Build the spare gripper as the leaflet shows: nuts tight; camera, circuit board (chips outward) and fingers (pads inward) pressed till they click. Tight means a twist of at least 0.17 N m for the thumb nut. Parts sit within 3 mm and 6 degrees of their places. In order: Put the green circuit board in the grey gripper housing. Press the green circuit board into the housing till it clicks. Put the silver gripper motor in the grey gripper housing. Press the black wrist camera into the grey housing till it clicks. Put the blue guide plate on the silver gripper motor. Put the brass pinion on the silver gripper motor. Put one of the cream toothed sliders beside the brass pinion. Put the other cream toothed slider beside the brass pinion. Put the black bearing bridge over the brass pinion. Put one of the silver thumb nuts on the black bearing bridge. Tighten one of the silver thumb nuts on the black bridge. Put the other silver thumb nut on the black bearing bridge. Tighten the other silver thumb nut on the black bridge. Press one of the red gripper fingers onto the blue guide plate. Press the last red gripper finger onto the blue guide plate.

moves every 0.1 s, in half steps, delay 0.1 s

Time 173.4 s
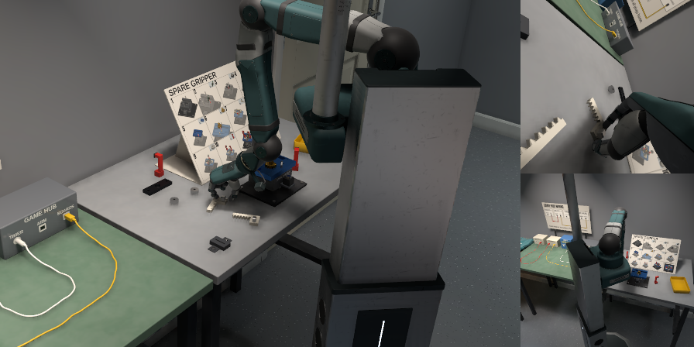C529 R489745659501594535400498508015t515525625i515567626m506543574e507608648

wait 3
Ri500501500
R500502500498504500500
R500500502492510501500
R497500504486518502500
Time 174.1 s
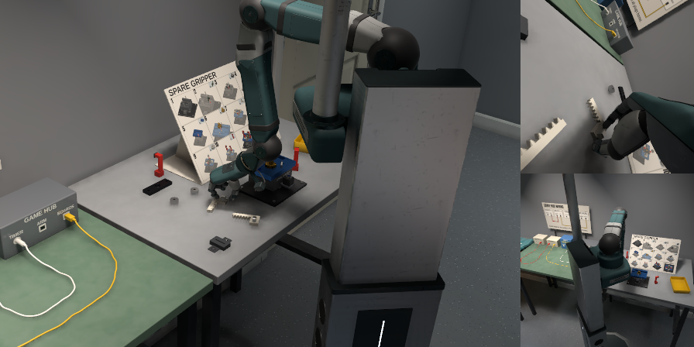C529 R489746659502594534400498509015t515525625i515566625m506543574e507608648

R497500506483522504500
R497500506483522504500i500502501
R497500504484522502500
R497500504486518502500
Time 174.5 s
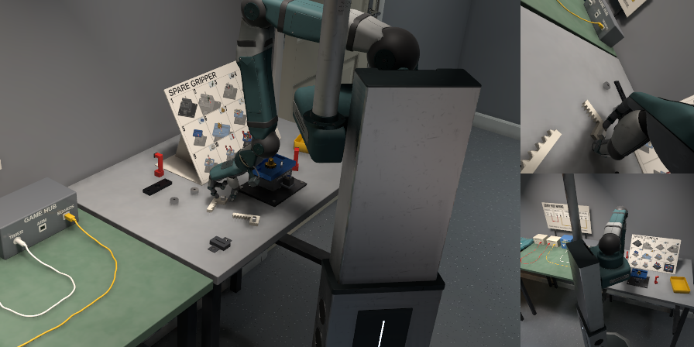C529 R489745660504598522403498524015t515525625i515566625m506543574e508606649

R500502502492510501500
R500502502i500502500
hold
Rt500507500i500495500
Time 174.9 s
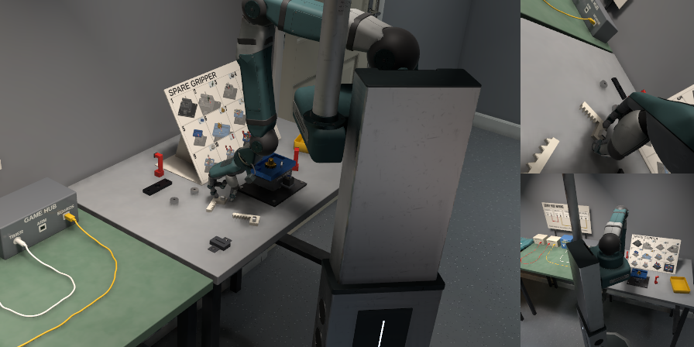C529 R489745660504599516405499531015t515525625i516568625m506543574e508605650

Ri500496500
Ri500495500
Rt499506500i500494500
Rt499505500i500494500
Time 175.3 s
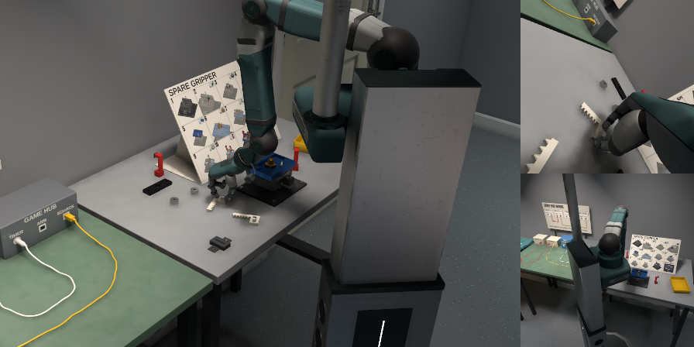C529 R488745660504599516405499531007t516532625i515564626m506543574e508605650

Rt500506500i501494500
Rt500500499i501492499
Ri501492499
Ri501493499
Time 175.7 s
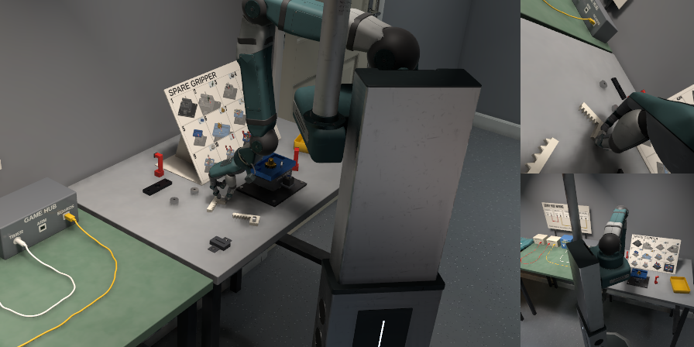C529 R488745660504599516405499531002t515533625i516558626m506543574e508605650

Rt500508499i500497499
Rt501514497i501495498m500500497
Rt501515497
Rt501512496i501493497m500500497
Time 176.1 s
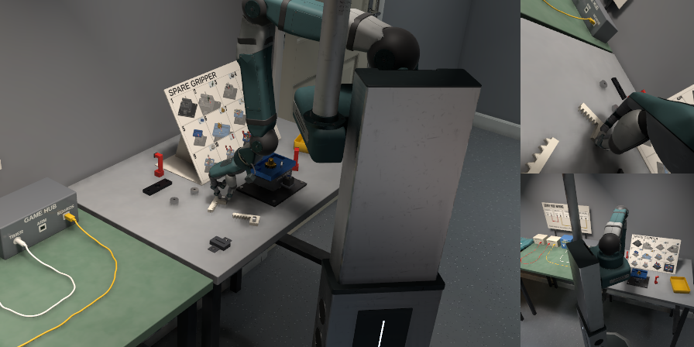C529 R489745660504599516405499531001t515534625i516557626m506543572e508605650

Rt501510497m500500497
Rm500500497
hold
Rm500500497
hold
Rm500500497
R500502500502496498500
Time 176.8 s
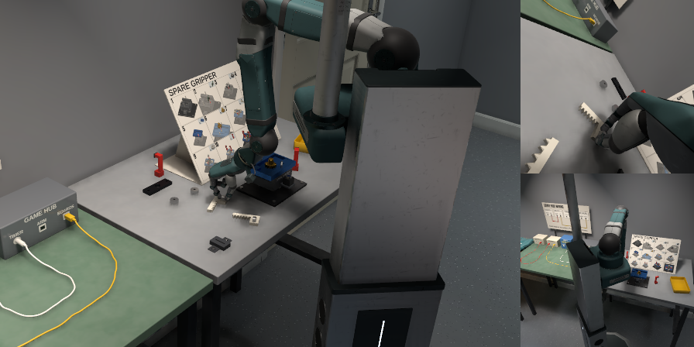C529 R489745660504599516405499531000t515535625i516557625m506544567e508605650

R498504500509488497500m500500497
R496504499515482496500
R496504499517478496500
R496504499517478496500m500501499
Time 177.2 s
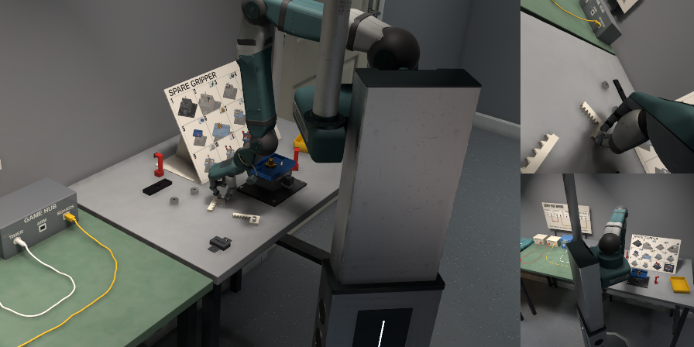C529 R488745660504598522403499524001t515535625i516557625m506544564e508606649

R496504499519478497500
R496504499516480498500t501506499i501495499
Rt500501500i500499500m500499500
Rt500498500i500502500
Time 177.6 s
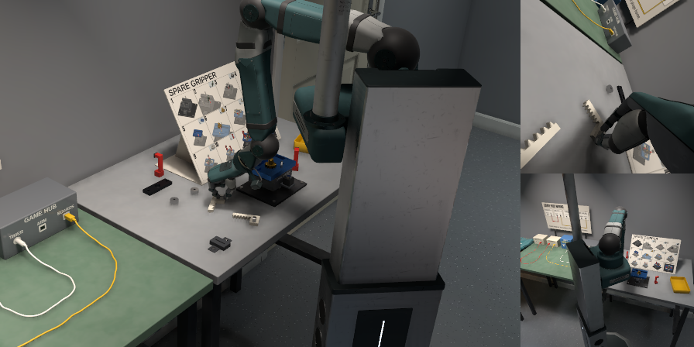C529 R487745660501594534400498509001t515535625i516557625m506545563e507607648

Rt500496500i500504500
Rt499492499i499509499m500500502
R500502500t500491499i499512500m500498504
Rt500494499i499513500m500500507
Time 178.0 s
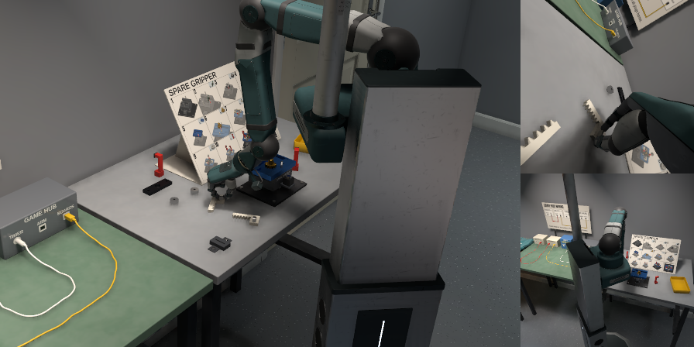C529 R487745660501594535400498508006t515531625i516560625m506544564e507608648

Rt500498500i499510500m500500505
Ri500506500m500500503
Rm500500502
Ri500500501m500500504
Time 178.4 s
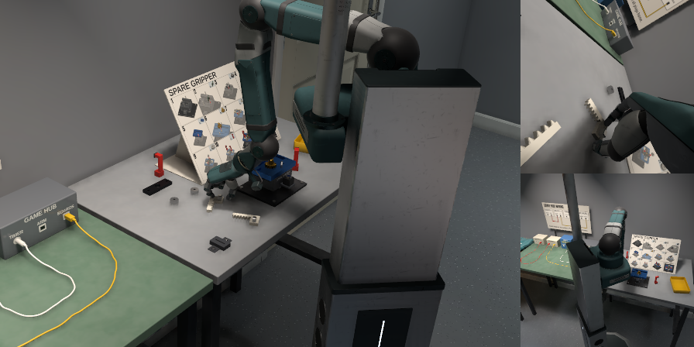C529 R487746660501594535400498508018t515525624i515573625m506543570e507608648

Ri500499501m500501504
Ri500497501m500500502
Ri500497500m500501501
Ri500496500
R500502502498502500500i500496500
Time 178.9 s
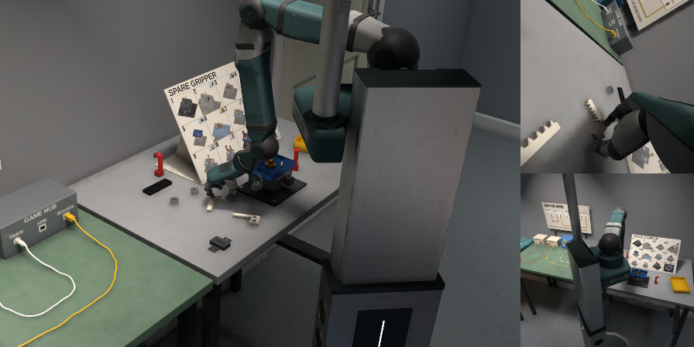C529 R487745660501594535400498508017t515525625i515572626m506543574e507608648

R497500506492510501500i500496500
R495500509488514500500i501496500
hold
hold
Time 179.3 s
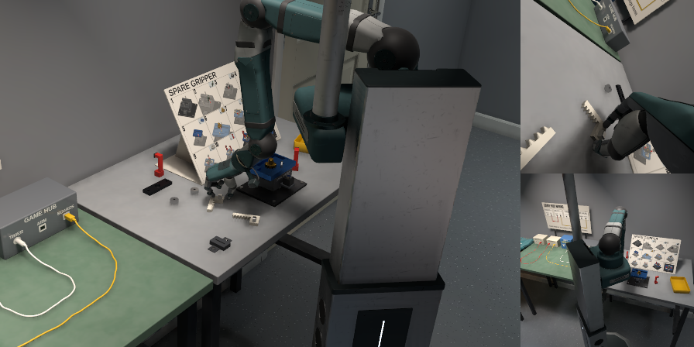C529 R486745661503595530401498514015t515525625i515567626m506544574e507607649

hold
Rt500505500i500493500
Ri500494500
Rt500505500i500493500
Rt500505500i501492500
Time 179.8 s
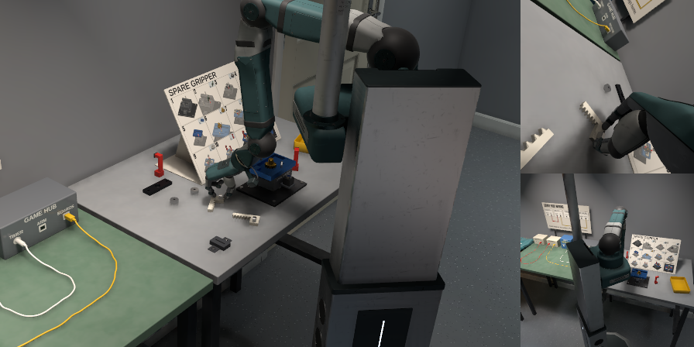C529 R486745661503595530401498515009t515529625i515563626m506544574e507606649

Rt500505500i501493500
R502504500t500500499i501491499
Rt500503499
Rt500507498i501492497m500500499
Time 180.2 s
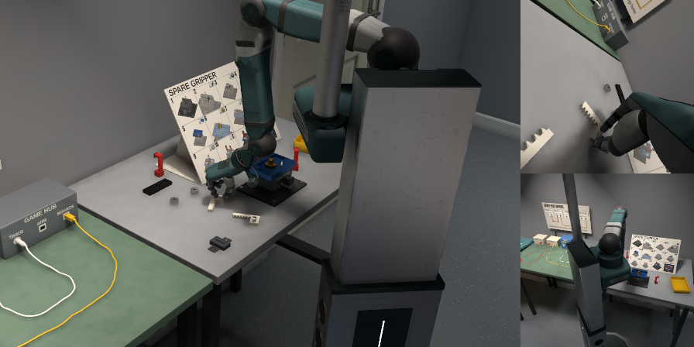C529 R486745661503595530401498515005t515530625i516557627m506544574e507606649

Rt501511498i502490496m500500497
Rt501512497i502489496
Rm500500497
Rt501511497m500500497
R500498500m500500497
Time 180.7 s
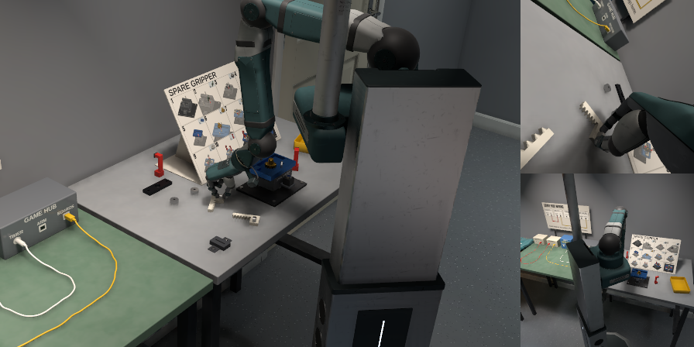C529 R486745661503595530401498515002t515532624i516554626m506544571e507606649

R500486500m500500497
R500474500t501509497i502491496m500500497
R502470500t501506499i501494498m500500497
R500472500t501505499i501495498m500500497
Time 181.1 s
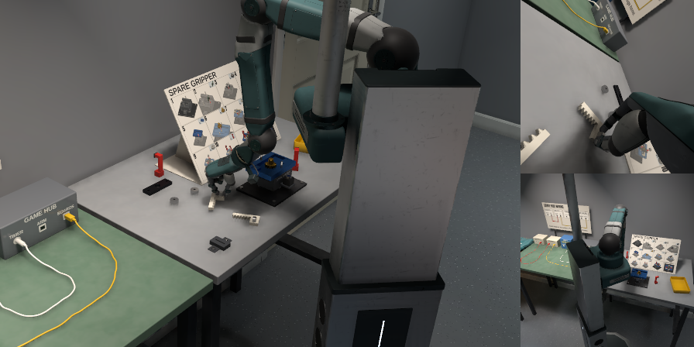C529 R486742661503595530401499514002t515533624i517555626m506544567e508604649

Rm500500499
hold
R502500500m500500501
hold
hold
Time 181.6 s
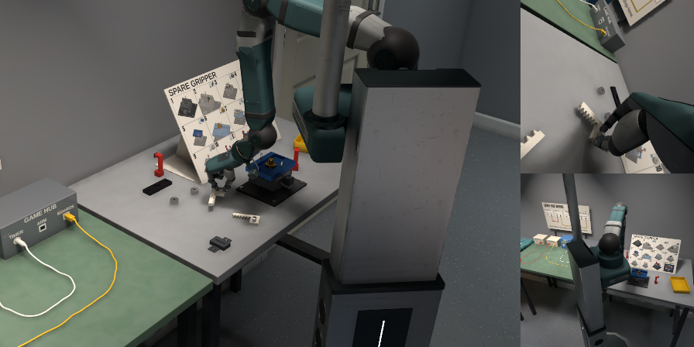C529 R486739661503595530401499514002t515532625i517555626m506544566e508600648

hold
R500474500
R500448500
R504434503500502500500
R509434507500504500500
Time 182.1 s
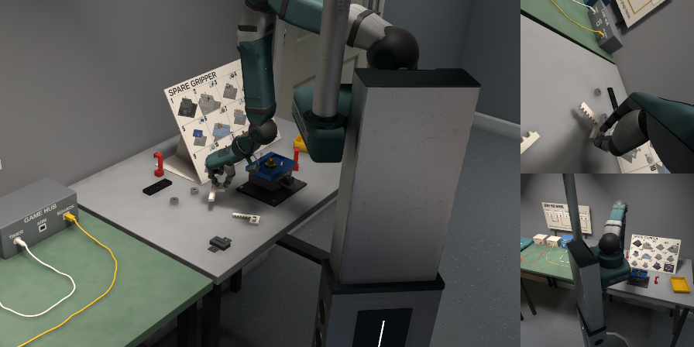C529 R486734661503595530401499514002t515532625i517555626m506544566e509595648

R520440517498508500500
R533448525498512500500
R543458535498516502500m500500501
R547464540500518502500
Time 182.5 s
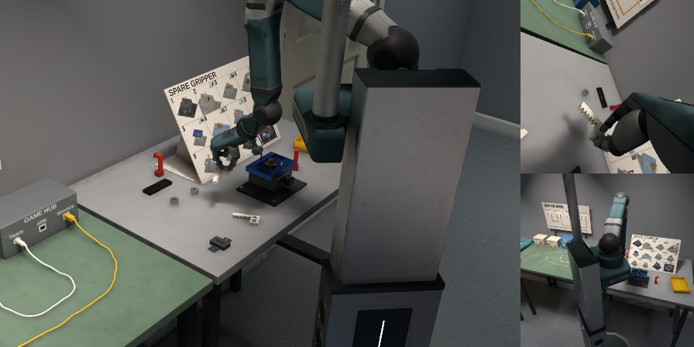C529 R490722664504596529402499520002t515532625i517555626m506544566e515582648

R550468542498518500500
R550470542498520500500
R552476542498520502500
R554480545500520502500
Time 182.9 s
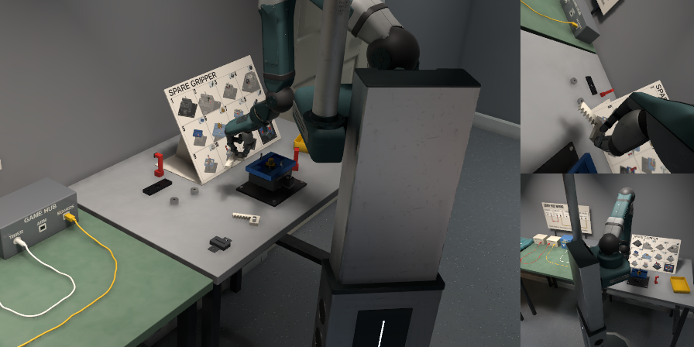C529 R500714672507596526405498533002t515532625i517555626m506544567e523575654

R556488547500522500500
R557494547498522500500
R558502545498522500500
R558506545500522502500
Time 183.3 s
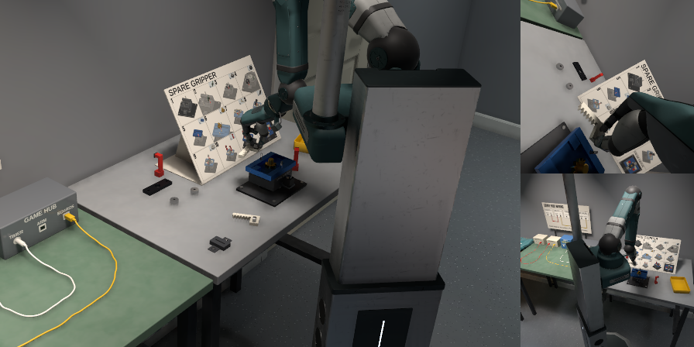C529 R511712681510597524412498547002t515532625i517555626m506544567e531572660

R557510547500522502500
R556514545500522502500
R549524540500520500500
R540536532500514500500t501506498
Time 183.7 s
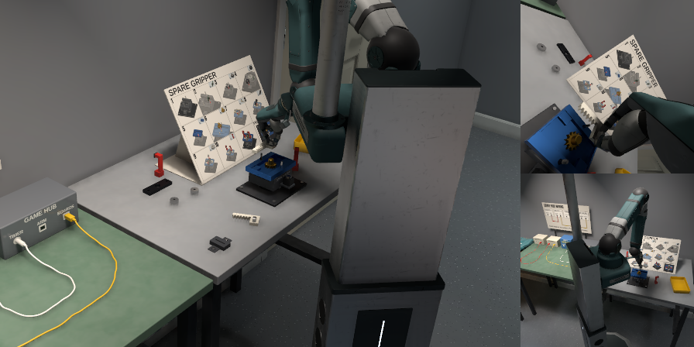C529 R522714690513597521420497560002t515532625i517555626m506544567e538574668

R523542520500508500500
R511540508
R504526501
hold
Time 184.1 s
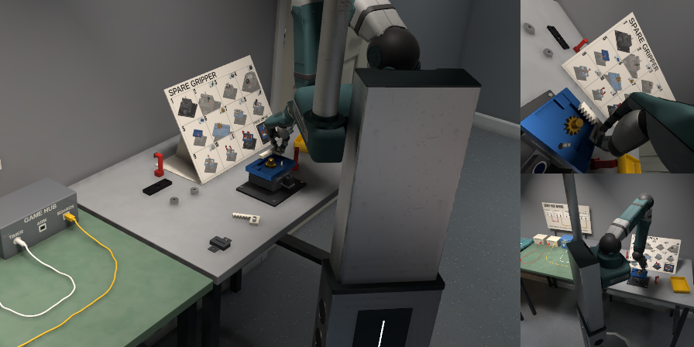C529 R527722694514597520425497566002t515533624i517555626m506544567e540583674

R500500500500500500500
hold
hold
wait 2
R500502498502500500500
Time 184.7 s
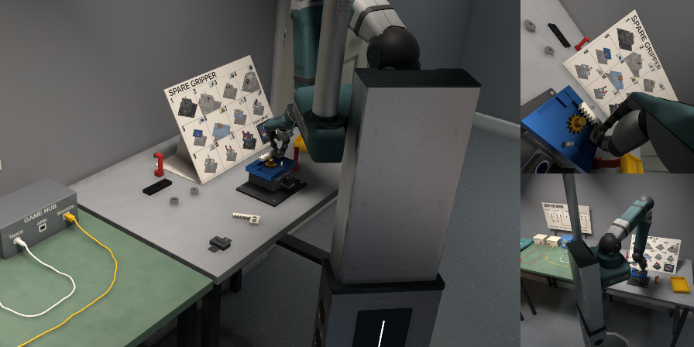C529 R527723694514597520425497566002t515533624i517555626m506544567e540584674

R501506496504498501500
R501510496
R500510498502500502500
R498508500502500502500
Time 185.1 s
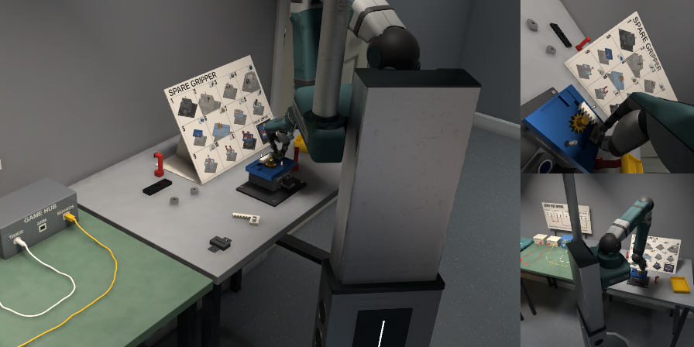C529 R527724694514597522424496565002t515533624i517555626m506544567e539586675

R498508500
R498508502
R500508502
hold
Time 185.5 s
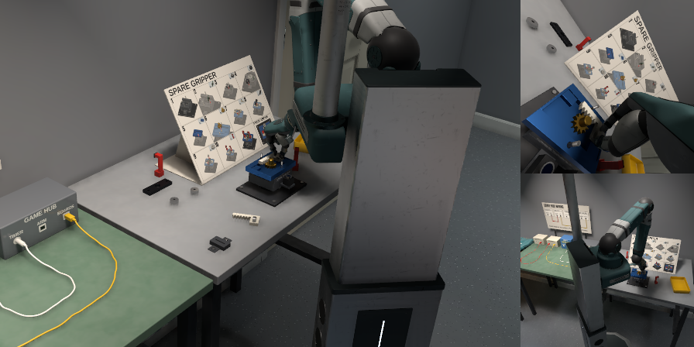C529 R527726694513597523424495565002t515533624i517555626m506544567e539588676

hold
hold
R500506498
R500512498
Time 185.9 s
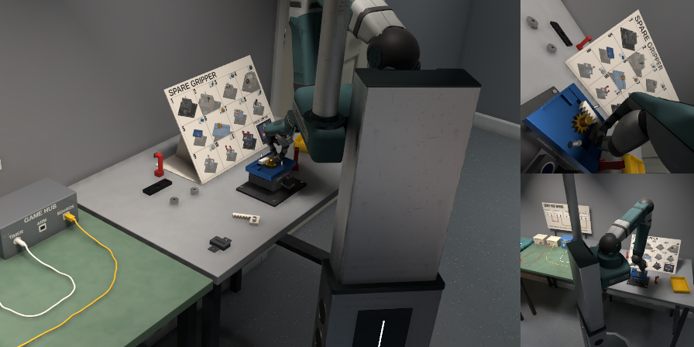C529 R527727694513597523424495565002t515533624i517555626m506544567e539589676

hold
R502504500
hold
hold
R500502500t501507498i500494498m500500499
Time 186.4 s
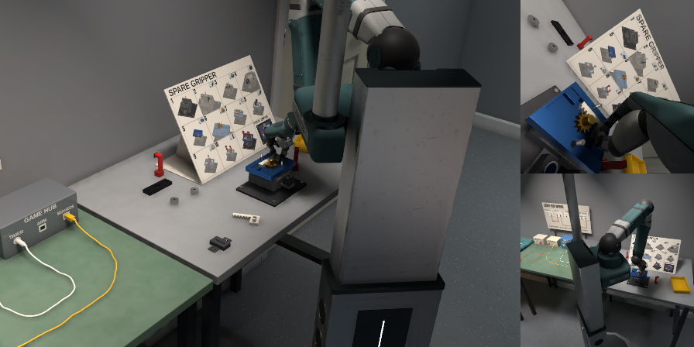C529 R527728694513597523424495565002t515533624i516555626m506544567e538590676

Rt502508498i501493498m500500498
Rt502510497i501491497m500500497
Rt502511497i502490497
R500500500t501508498i501492498
Rt500503499i500498499m500500501
Rt500499500i500501500
R502500500t500497500i500503500
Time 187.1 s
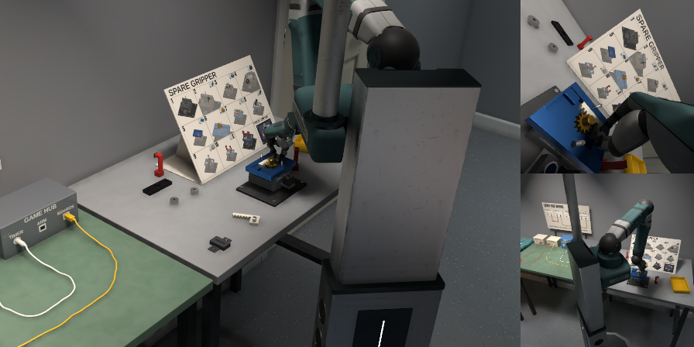C529 R527728694513597523424495565002t515533624i516555626m506544564e538590676

Rt500495500i499505500
Rt500492500i499511499m500499503
Rt500497500m500498504
Rt500501500i499506500m500498504
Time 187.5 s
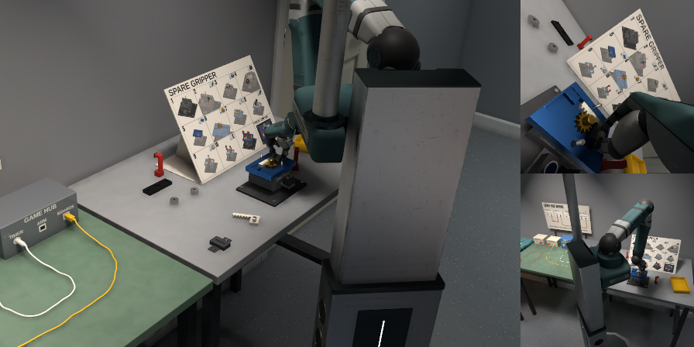C529 R527728694513597523424495565010t515528624i516560626m507544566e538590676

Rt500502500i500501500m500499504
R500498500m500500502
R500496500i500499500m500500502
R500486500m500500502
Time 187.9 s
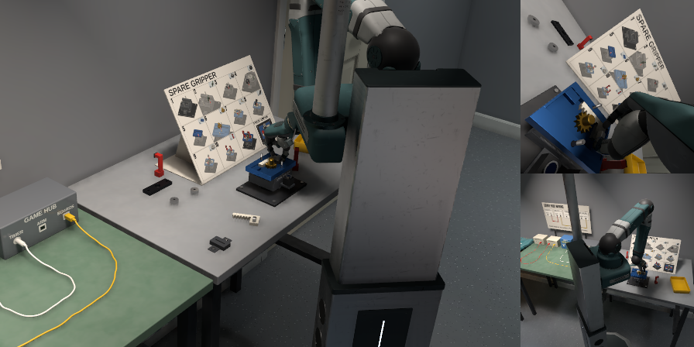C529 R527728694513597523424495565012t515527624i515566625m507542571e538590676

R500474500
R500466500m500501502
R500466500
R500478500
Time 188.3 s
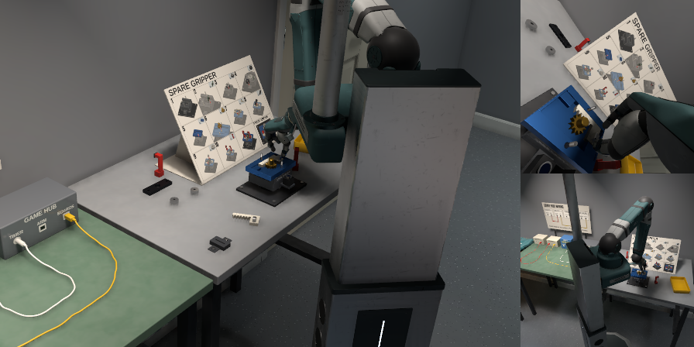C529 R527723694513597523424495565012t515527624i515566625m507542573e539585675

Rm499501501
hold
R502500500
hold
hold
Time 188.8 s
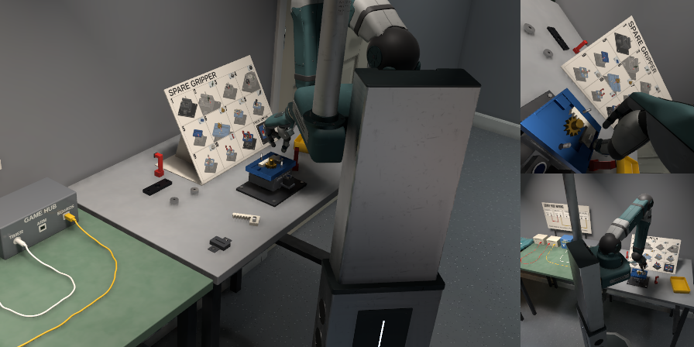C529 R527720694513597523424495565012t515527624i515566625m506543574e540582674

R500486500
R500472500
R500464500
R500464500
